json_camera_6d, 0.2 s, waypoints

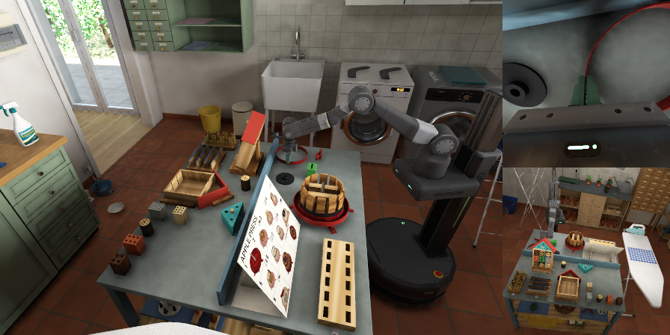R 209 -37 1645, 4 81 59, 31 -57 76, 2. Base. Camera 979, -4 -81 -59
{"arm": {"position": [0.209, -0.037, 1.645], "rotation": [-0.950, -0.151, 0.273, 0.310, -0.567, 0.763], "gripper": 0.002}, "base": [0.000, 0.000, 0.000]}

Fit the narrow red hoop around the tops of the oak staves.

{"arm": {"position": [0.208, -0.068, 1.624], "rotation": [-0.950, -0.153, 0.272, 0.309, -0.570, 0.761], "gripper": 0.000}, "base": [0.000, 0.000, 0.000]}
